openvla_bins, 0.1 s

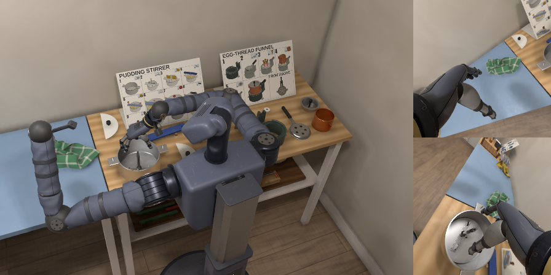R -297 44 1821, -6 69 72, -98 10 -17, 95, tips 15 -9 124, 23 98 127, 6 102 125, -10 40 66, -21 39 59. L -571 42 1560, -6 69 72, 45 66 -60, 96, tips 15 12 123, 21 -106 124, 4 -106 125, -13 -107 122, -28 -104 102. Base. Camera 1520, 6 -69 -72

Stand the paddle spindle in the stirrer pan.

128 129 129 128 128 128 201 128 129 128 128 128 128 128 126 128 128 128 128 128 128 128 128 128 128 128 128 128 255 128 128 128 128 128 128 128 128 128 128 128 128 128 128 128 128 128 128
